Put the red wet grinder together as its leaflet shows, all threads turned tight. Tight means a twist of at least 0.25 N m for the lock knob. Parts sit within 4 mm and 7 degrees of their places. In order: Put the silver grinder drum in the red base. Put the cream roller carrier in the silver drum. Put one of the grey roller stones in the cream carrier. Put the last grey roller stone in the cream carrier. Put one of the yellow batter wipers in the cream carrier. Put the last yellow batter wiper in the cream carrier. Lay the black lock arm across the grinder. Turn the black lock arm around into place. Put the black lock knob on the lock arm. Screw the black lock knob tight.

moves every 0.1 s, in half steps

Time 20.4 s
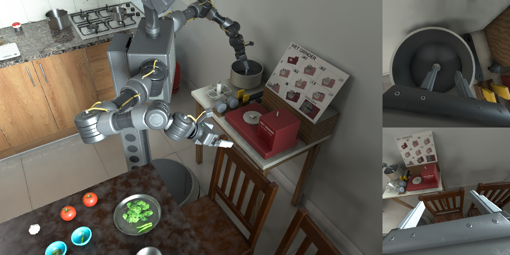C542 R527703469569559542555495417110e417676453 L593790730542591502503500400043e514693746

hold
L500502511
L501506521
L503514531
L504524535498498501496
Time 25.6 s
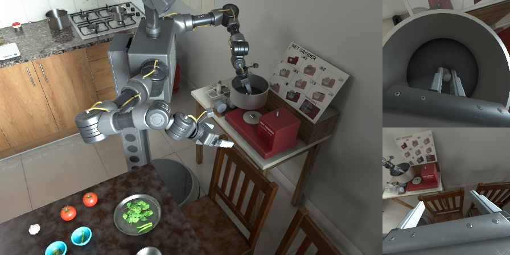C542 R528703469569559542555495417110e417676453 L586778640541591498496500400018e551685697

L529498406499504498500
L525502418
L521508435
L516510450e508508446
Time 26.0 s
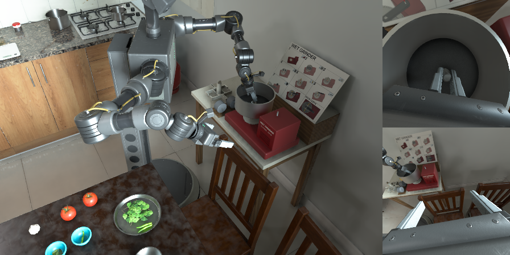C542 R528704468569559542555495417110e416676453 L592782625541591497494500400018e555689681

L509512467
L503510480
L499506492
L497500499
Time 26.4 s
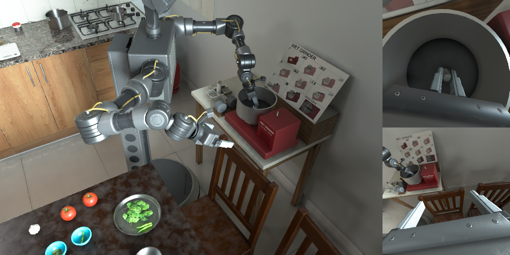C542 R528703468569559542555495417110e417676453 L593786621541591497494500400018e556692675

L496494501
hold
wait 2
L496488500499502498500
hold
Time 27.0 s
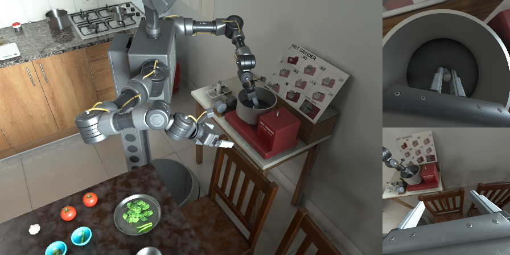C542 R528703469569559542555495417110e417676453 L593786621541591497494500400018e556692675

L494492502
L492496503
L492500501
L494500500
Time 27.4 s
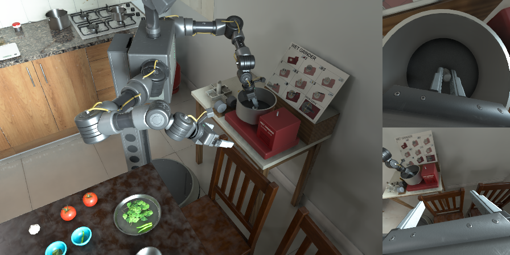C542 R528703469569559542555495417110e417676453 L593788621542591497494500400018e556693676

L496500500
L496498500
L496498500502494499500
L496500501500488500500
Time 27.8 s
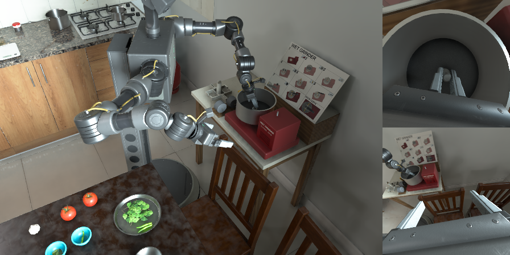C542 R527703469569559542555495417110e417676453 L593788621542591498495500400018e556694675

L496500501500484500500
L496500501497482499500
L496500500499482498500
L497500499497482499500
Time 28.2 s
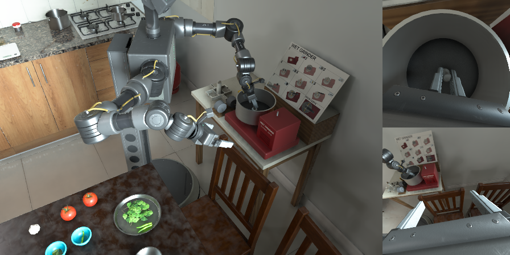C542 R527703469569559542555495417110e417676453 L593790621542591502507499400018e556696672

L499490503502482499500
L499486503501484497500
L499488503501492497500
L499494503501502497500
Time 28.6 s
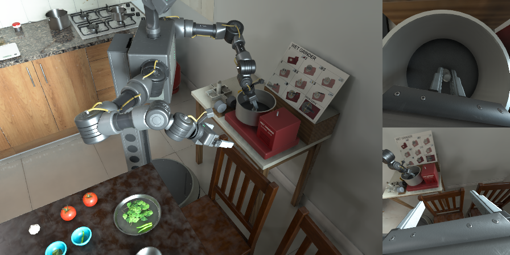C542 R528703468569559542555495417110e417676453 L593790621541591506516499401018e556697669

L499498503501508497500
L499500503501510497500
L498498501501512497500
L498500501502512499500
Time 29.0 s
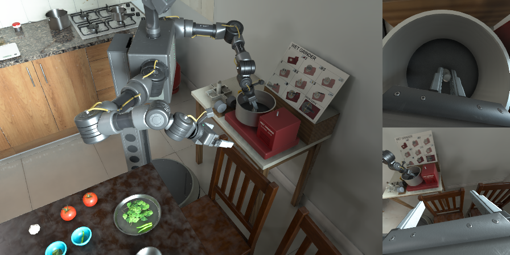C542 R527703469569559542555495417110e417676453 L593792621542591504510500400018e556698670

L498500501500508500500
L499500503
hold
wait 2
L501508504500502500518
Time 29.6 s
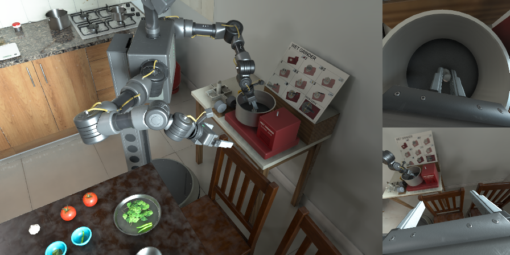C542 R527703468569559542555495417110e417676453 L593792621542591503507500400018e556698671

hold
L501506504
L501506502
hold
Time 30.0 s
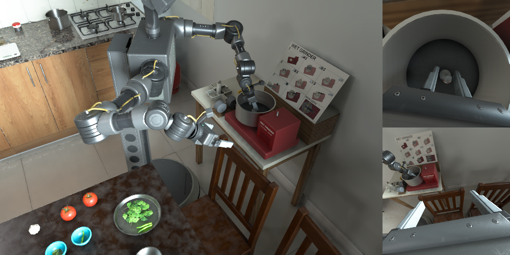C542 R527703469569559542555495417110e417676453 L593793621542591503506500400036e556698671

hold
hold
hold
hold
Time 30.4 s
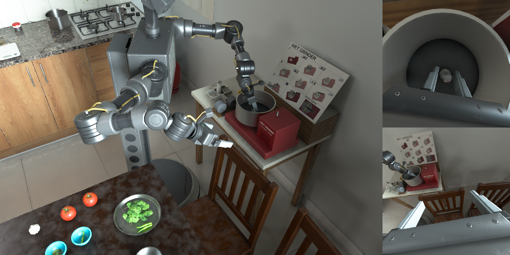C542 R527703468569559542555495417110e417676453 L593793621542591503506500400036e556698671

hold
hold
L498492501
L498482501
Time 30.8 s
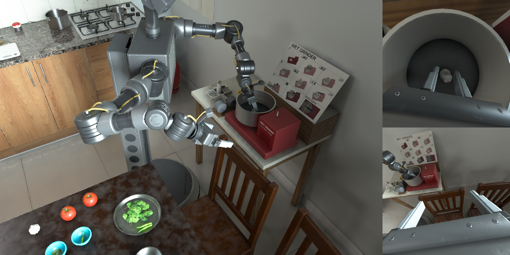C542 R527703468569559542555495417110e417676453 L593792621542591503506500400036e556698671

L500468500
L500456500
L499442503
L496434508500498500503e500450511
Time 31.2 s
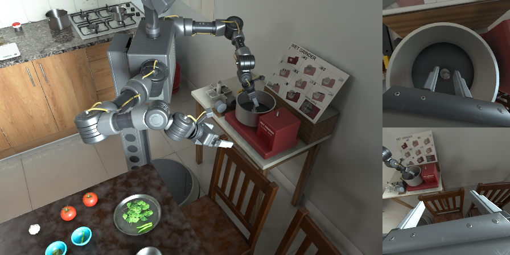C542 R527703468569559542555495417110e417676453 L593785621542591502506500400036e556693673

L490434519501492502500e499448513
L484440531499486503505e497448520
L474454550499480503500e494446525
L468464563499476503505e492444531
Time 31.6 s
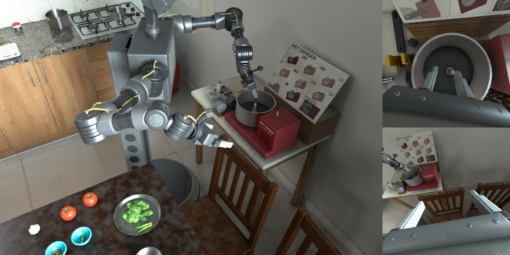C542 R527703468569559542555495417110e417676453 L589772628541591506516499401046e555682677

L458478577499470503500e489440529
L452490590500464504504e489456538
L449496598500460504500e488470547
L447498598500460504504e486470548
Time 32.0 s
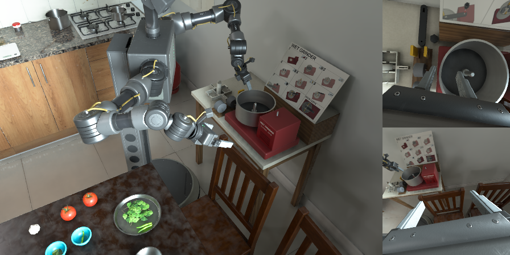C542 R527703468569559542555495417110e417676453 L580770645537592514539499408054e553674684

L445502601500462504500e483474553
L445506599500468504500e482486560
L444514597500474504500e480498567
L444520597499478503500e478510572
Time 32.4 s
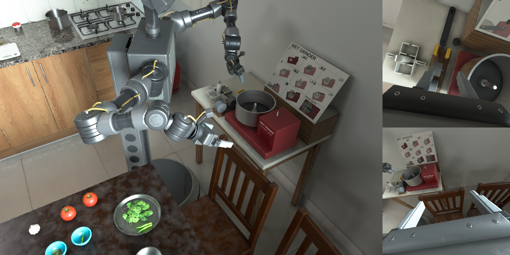C542 R527703468569559542555495417110e417676453 L569772664531593521557499418054e550670696

L443526595501484502500
L442532596501490502503
L443538593
L443544593
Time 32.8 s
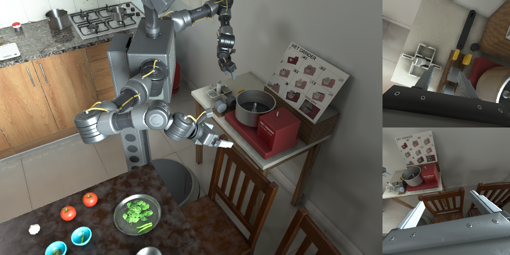C542 R527703468569559542555495417110e417676453 L558778683529593522562499422057e544675712

L446548590500496500500
L450552584500492500500
L456554572500490500500e450556572
L464552558501490502500e453558562
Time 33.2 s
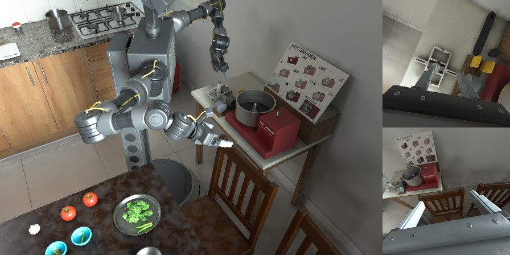C542 R527703469569559542555495417110e416676453 L549788698528593524566499425057e534685729

Re502502499 L473546544501490502500e463550544
L482540532500490500500e469542533
L488532519e479534523
L495518508500496500500e486526514
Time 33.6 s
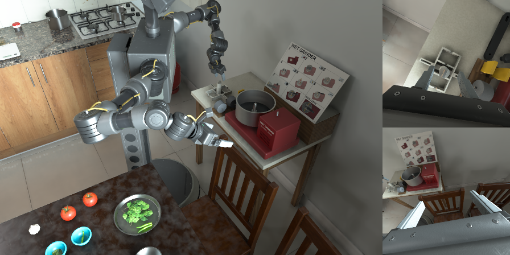C542 R527703469569559542555495417110e417676453 L545795704526593525570500428057e527694736

Le494516507
hold
L500500500
R500500500
hold
L500504500
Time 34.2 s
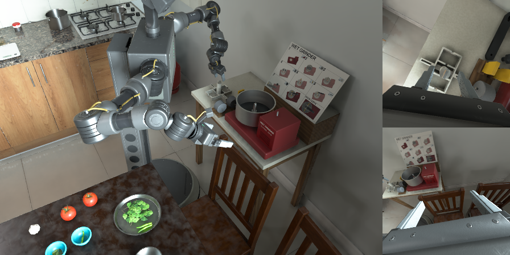C542 R527703469569559542555495417110e417676453 L545796704526593526570500429057e526696736

L500514500
L499528498498500501497
L499542498e490540502
L499552498e489548504
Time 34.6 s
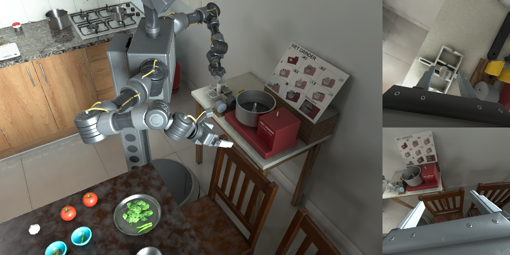C542 R527703469569559542555495417110e417676453 L545800704525593525570500429054e526699736

L498556501500500500496
L500550500499500498494
L499542498
L499532498
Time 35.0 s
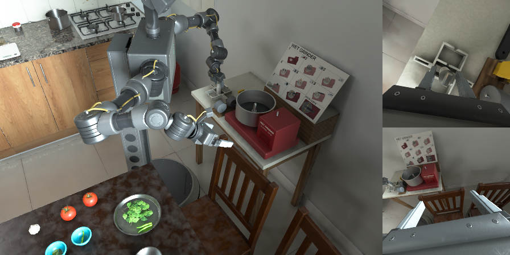C542 R527703469569559542555495417110e417676452 L545810704526593525570500429048e525707736

L500520500
L500510500
hold
hold
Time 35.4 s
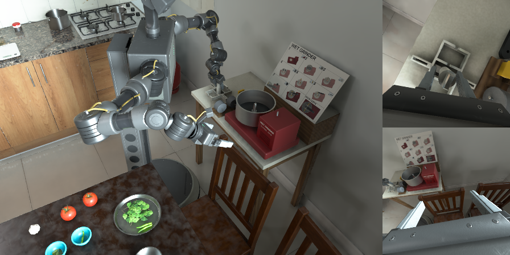C542 R527703469569559542555495417110e417676452 L545814703526593525570500429048e524709736

hold
L498500501500500500460
L500500500500500500460
L500500500500500500460
L500500500500500500465
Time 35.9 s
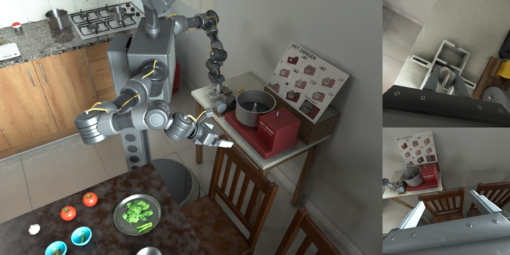C542 R527703469569559542555495417110e417677452 L545814703526593525570499429032e524709736

hold
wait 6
L500494500
L500484500500502500500
L502470499500506500500
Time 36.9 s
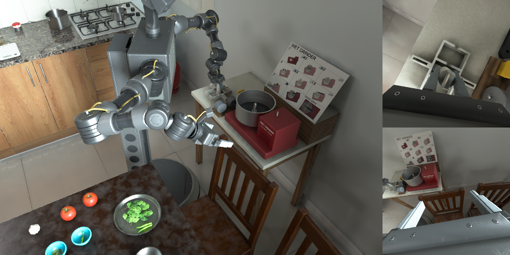C542 R527703469569559542555495417110e417677452 L545813703526593525570499428031e524709736

L504458494500510500500
L507442491500514500500
L510430486500520500500
L515422482500528500500
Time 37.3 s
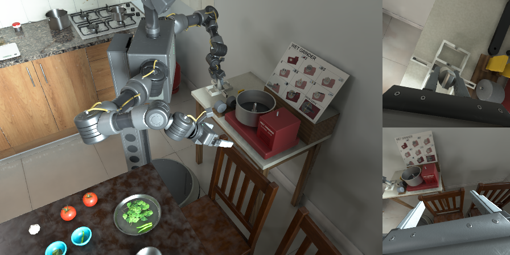C542 R527703469569559542555495417110e417677452 L546804702528593522565499424031e523703738

L519418476500534500500e495446510
L522418468500538500500e499444503
L526420461500540500500e503448501
L530424453500542500500e507450495
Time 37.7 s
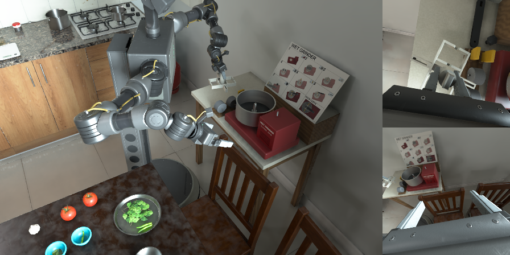C542 R527703469569559542555495417110e417676452 L550787696532594514542499409031e523692740

L531426450500542500500
L532430448499542498500
L533432445499542498500
L534436441500542500500
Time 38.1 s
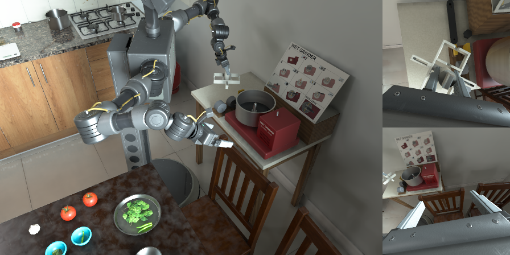C542 R527703469569559542555495417110e417676453 L556773686536593504514499401031e524684738

L535438438500542500500
L537446433500542500500
L541454425499540498500
L546464417499540498500
